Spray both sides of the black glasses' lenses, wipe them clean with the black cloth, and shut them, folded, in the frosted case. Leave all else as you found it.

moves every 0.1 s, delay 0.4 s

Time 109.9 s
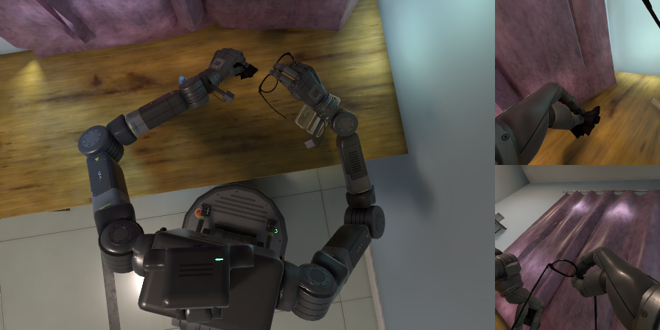C584 R515743339428534560472406520000t515543622i522556624m506557625r490543556l478542551e580777239 L492792363550584520472537411000t511463626i522452625m507449628r490457556l478458551e392762293

R504498496510507474500e523462498 L502533501499495509500
R504498495511508475500e520465497 L500529500
R505496493513508476500e515474495 L499522500t506474491i498511496m498514493
R505496493514508477500 L499514500t505478493i499509497m498512494
R506496493514508477500 L499507499t505487496i501501499m500504496r499501502l501501501
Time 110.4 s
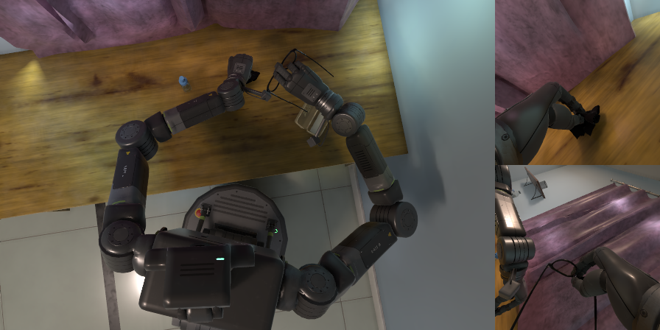C584 R519747341460556573428432513000t516543622i522556624m506557625r490543556l478542551e594759242 L495815366505598520483521404000t511463626i522451625m507449628r490457556l478458551e416766297

R505497494513508479500 Lt504505498i502485501m502486499r500501504l501501503
R505496496510507483500 Lt503517499i501477501m501480499r500502508l501502507
R503497497507505488500 Lt502521499i500477500m500478499
Li499485499m500487499l500501504
Lt500506500i499494499r500500502l500501502
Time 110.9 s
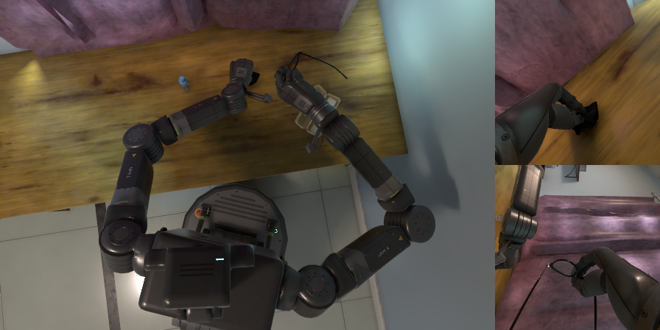C584 R523745339490550586409460513000t516543622i522556624m506557625r490543556l478542551e600748240 L495824367503598520483521404000t512463626i524451625m506448628r490458556l478458551e420770295

Lr500500502
hold
R499499499501500500500
hold
hold
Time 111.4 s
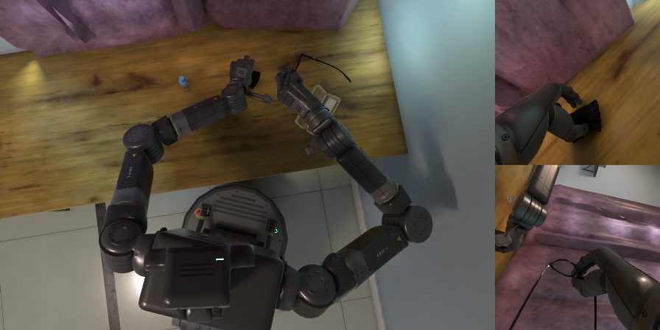C584 R525744338505541591405475516000t516543622i522556624m506557625r490543556l478542551e599751239 L495824366504598520483521404042t515482624i524425625m506425625r490460565l479461559e420770295

hold
hold
hold
R498499499 L498499500
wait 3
L499489500e498494504
L499480500t500502500i500498500m500498500e496490506
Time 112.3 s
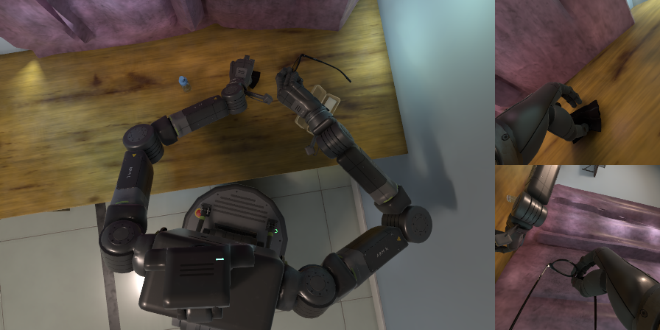C584 R525744338505540592405475516000t516543622i522556624m506557625r490543556l478542551e599751239 L495824367504598520483521404042t515482625i524425625m506425625r490460566l479461559e420770295

L499471500t500508500i500492500m500492500
L499468499t500511500i500489500m500489500
L499462499
L499460499
L499472499
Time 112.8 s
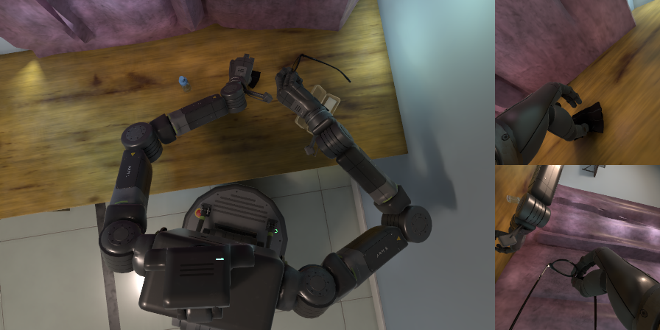C584 R525744338505540592405474516000t516543622i522556624m506557625r490543556l478542551e599751239 L495820367504598520483521404043t515482625i524424625m506424625r490460566l479461559e419768296

hold
hold
hold
R502500499505499498500t501513495i500493498 L497491497498503496500
R506502499511498495500t501511496i500494498m500493497 L494482494496506490500e478494501
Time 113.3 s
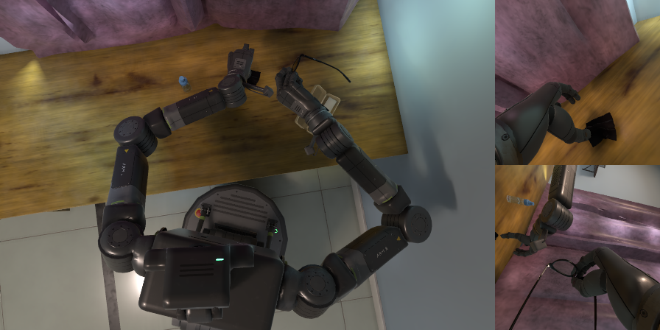C584 R525744338505540592405475516000t516543622i522556624m506557625r490543556l478542551e599751239 L495804367504598521483521404065t515493625i524414625m506413625r490460566l479461559e416763299

R513506499520496491500 L489470490493511483500e460490498
R517508500527495489500t500510496m500494498 L487460486491516476500e451488495
R519509501530495489500i499494498m499495498 L485453484489519472500
R516509502528496491500 L485451484488519471500
R509506504522499496500i499495498 L488450488487517473500
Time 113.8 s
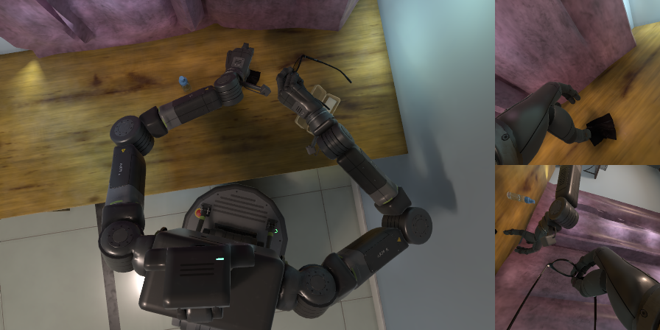C584 R526745338504534594404476513000t516543623i523557625m506557625r490543556l478542551e600752237 L494801366510598517481519404065t515493625i524413625m506413625r490460566l479461559e412762299

R501503506514503503500 L493450492484514476500
R492500508506507511500 L501449497481510481500
R485498509498510517500 L507448502477506486500
R478495510492513522500 L514448507474502493500
R475493510488514526500e405565513 L519450510472500498500
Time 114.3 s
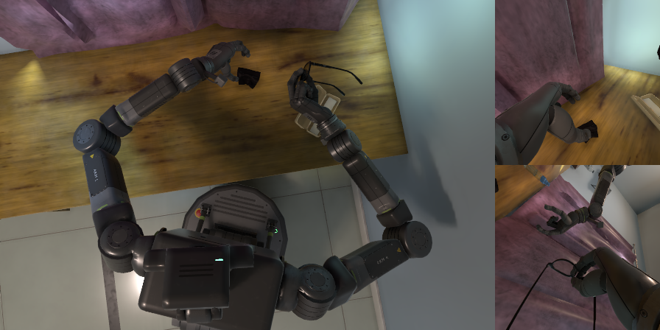C584 R534747340500490599401489499000t516543623i523557625m506557625r490543556l478542551e601758228 L490780358551585492461514409065t515493625i524413625m506413625r490460566l479461559e391755296

R474493511486515528500e394551516 L522456508473499501500
R474493511486515528500e395532518 L523465503477498501500
R479494508488512524500e416515516 L522483494484498501500
R485494505491508517500e445504512 L520499487492499501500
R492496502495505509500e472500507 L516507485
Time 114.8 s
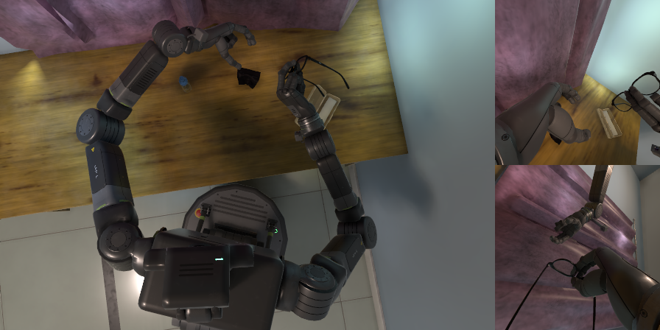C584 R528747345517494598407465514000t516543623i523557625m506557625r490543556l478542551e571788231 L494757358565565460455491411065t515493625i524413625m506413625r490460566l479461559e400745304

R497497500 L512506487
L507504492
hold
hold
L500499499500500500500
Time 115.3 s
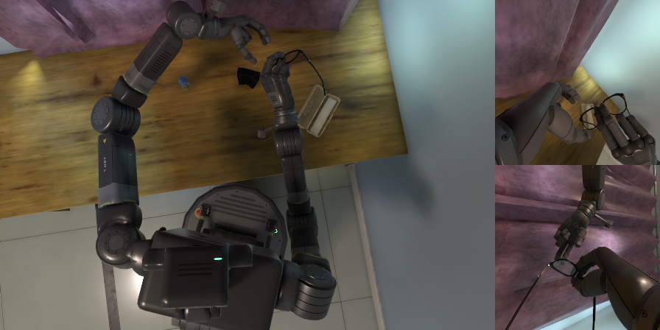C584 R519746349533524591432439541000t516543623i523557625m506557625r490543556l478542551e537796237 L505747356565551444456465417065t515493625i524413625m506413625r490460566l479461559e411739308

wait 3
R501498498 L501498499
L502498499
R501498499
L501499498
R501499499
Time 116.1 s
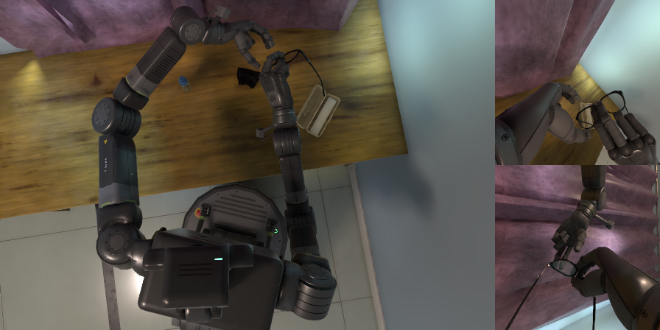C584 R519746349534524591433438541000t516543623i523557625m506557625r490543556l478542551e536796237 L506748354565551444457465417065t515493625i524413625m506413625r490460566l479461559e411740307

hold
L502501496500500501500t500496500i500505500m500505500
L506504491500500502500
L510506487500499503500t500496500
L511506487
L508504490t500493499i500503500m500503499r500500498l500500499
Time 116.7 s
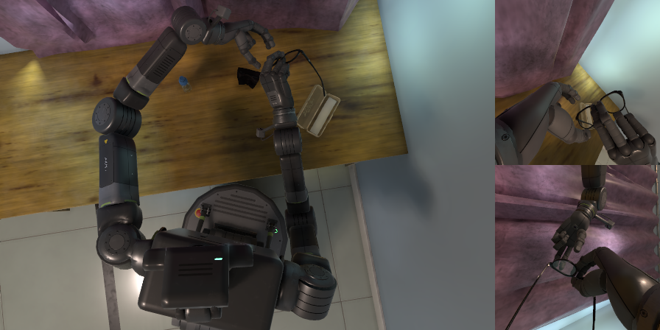C584 R519746349534524591433438541000t516543623i523557625m506557625r490543556l478542551e536796237 L507748354565551444457465417065t515493625i524413625m506413625r490460566l479461559e411740308

L504503494t500501500i500501500m500501500r500501500l500500501
Lt500501500r500500501l500500501
Lt500502500i500499500r500500501
Lt500499500i500501500m500501500
Lt500494499i500503500m500503499r500500499l500500499
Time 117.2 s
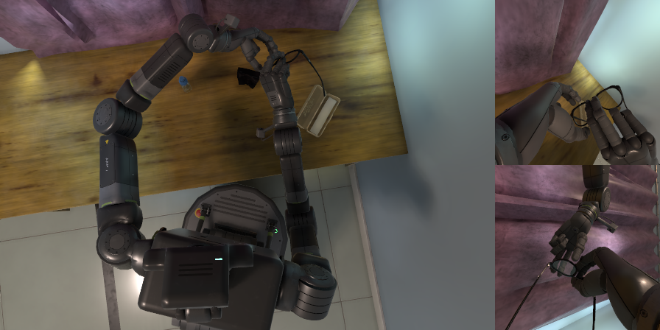C584 R519746349534524591433438541000t516543623i523557625m506557625r490543556l478542551e536796237 L510751350564553445458464417054t515487624i524419625m506419625r490460566l479461559e411742307

Lt500499500i500501500m500501500r499500500
Lt500494500i500503500m500503500r500500499
Lt500499500i500501500m500501500r500500501l501500500
Lt500498500i500501500r500500501
Lt501493499i500504500m500503499r500500499l500500499
Lt501487498i500507499m500506499r500500497l500500497
Rt501509497i499493498 Lt501487498m500506499l501500497
Lt501486498i499508499m500507499r500500497l501499497
Lr500500497
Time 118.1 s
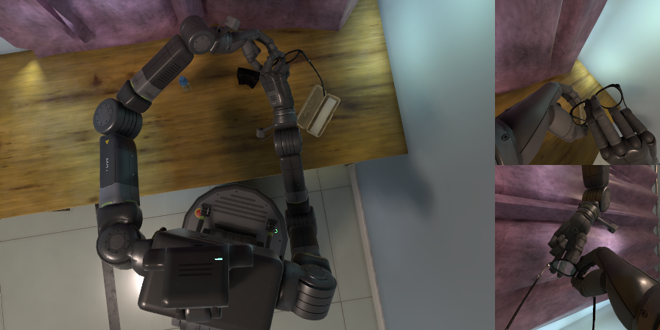C584 R519746349534524591433438541000t516543623i523557625m506557625r490543556l478542551e536796237 L510751349564553445458464417047t515484624i524422625m506422625r490460566l479461559e411742307

Lr500500497l500500498
Lr500500497l500500498
hold
Lr500499497l500499498
hold
hold
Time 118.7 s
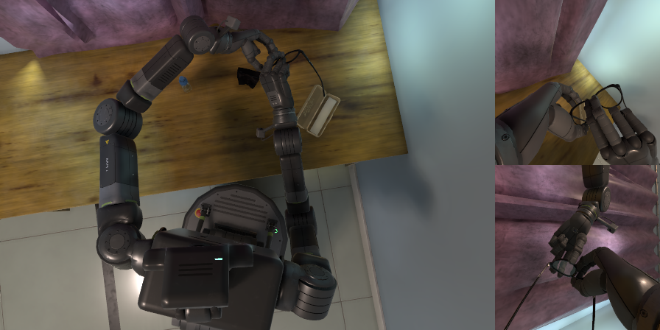C584 R519746349534524591433438541000t516542623i523556625m506557625r490543556l478542551e536796237 L510751349564553445458464417043t515482624i524423625m506424625r490460561l479460554e411742307

Rt500506498i499497499m500498499 Lr500499499l500499499
Rt500501500i500499500m500499500
Rt500499500i500501500m500501500
Rt500498500i500502500m500502500 Lt500486498r499499499l500499499
Rt500498500i500502500m500502500
Rt500497500i500503500m500503500
Rt500491501i500508500m500508500r500498502l500499501
Rt499487501i500509500m500509500r500498506l501498505
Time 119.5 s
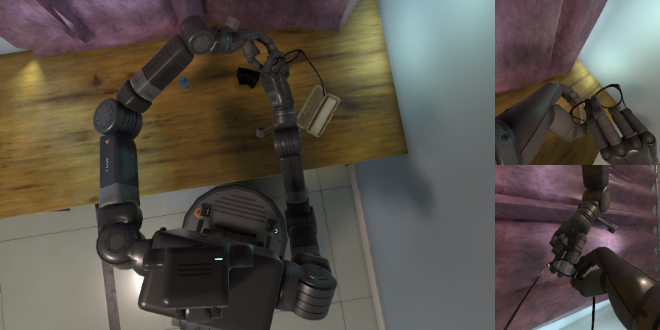C584 R519746349534524591433438541002t516541623i523558625m506558625r490543556l478542551e536796237 L510751349564553445458464417043t515482624i524423625m506424625r490459557l478459551e411742307

Rr500500505l500499503
Rt499493500r500500503l501498505
Rt500497500r500500502l500499504
Rr500500502
Rr500500502l500500502 Lt501487498r500499499
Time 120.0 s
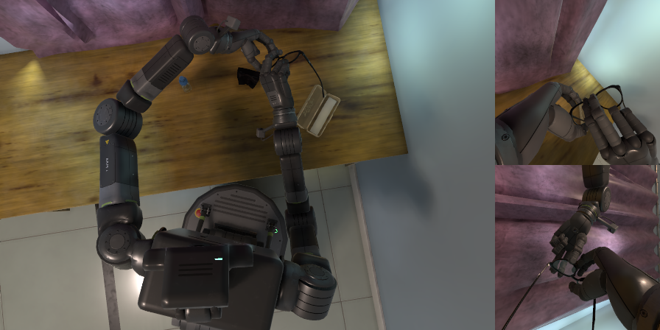C584 R519746349534524591433438541019t516532624i523565625m506566625r490541558l478541553e536796237 L510751349564553445458464417043t515482624i524424625m506424625r490458556l478458551e411742307

Rr500500502
R500498497r500500502
R498497495
R495495490r500499501e505501498
R492492485r500499501e508501498
R491492479502498500500e514502493
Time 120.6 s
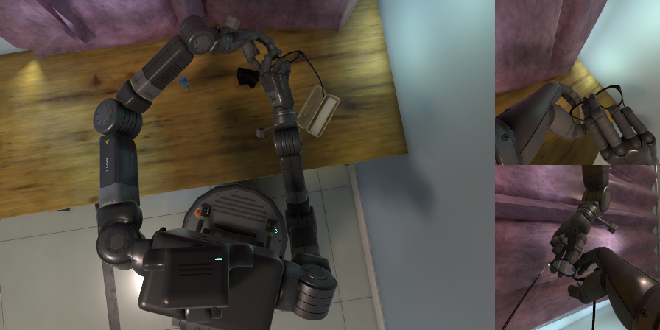C584 R519746349534524591433438541028t515525624i523568625m506569625r490541564l478539559e536796237 L510751349564553445458464417043t515482624i524424625m506424625r490457556l478458551e411742307

R492496474504495500500e522504485
R495505469508490500500e540504472
R499515465513484500500e555503457
R502520465514482501500e554499453
R502517471512485501500
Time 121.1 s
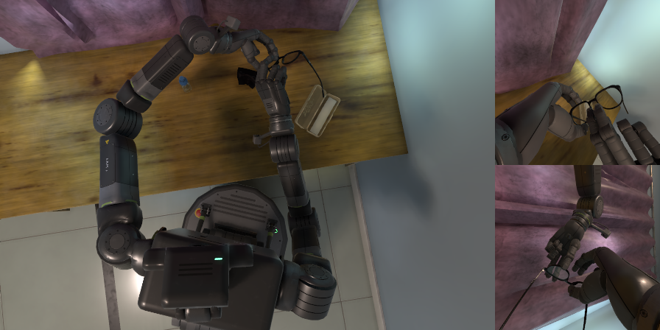C584 R515743343532523592432438539028t515525624i523568625m506569625r490540566l478539559e539797236 L510751349564553445458464417043t515482624i524424625m506424625r490457555l478458551e411742307

R501510482508490501500
R500505492504495500500
hold
hold
hold
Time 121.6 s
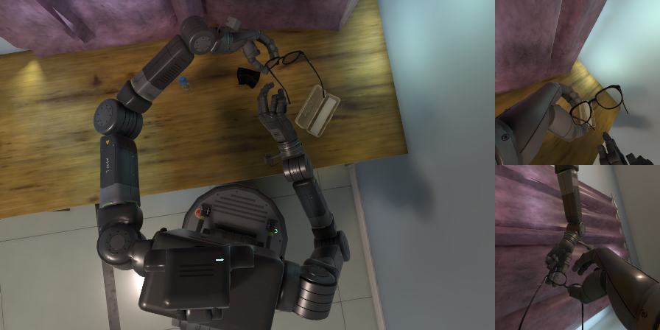C584 R514749329511506599427433512028t515525624i523569625m506569625r490540566l478539559e560797218 L511751349564553445458464417043t515482624i524424625m506424625r490457555l478458551e411742307

Ri500501500
Rt512505500i501510501m500504501r500500501 Lt502487498
Rt537521494i502532499m500524504r500499513l500499504
Rt549541479i503556486m500556497r497523546l498504526
Rt538556463i502556476m499570482r493573549l488538544
Rt505559456m498555475r493603514l485575527
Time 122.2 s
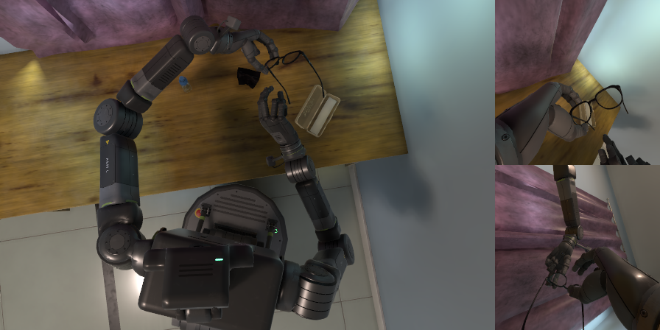C584 R514750327507503600426433507029t515525624i523569625m506569625r490540566l478539559e563797215 L511751349564553445458464417043t515482624i524424625m506424625r490457555l478458551e411742307

Ri500516487m498524484r496575489l484576498
Rt488519485m499507493l489544482
Rt494503499i497493506m499495504r500503497l497515488
Rt498489508i492469521m499462519r501479512l499497502
Rt492474513i490435525m500415507r504433513l504465517
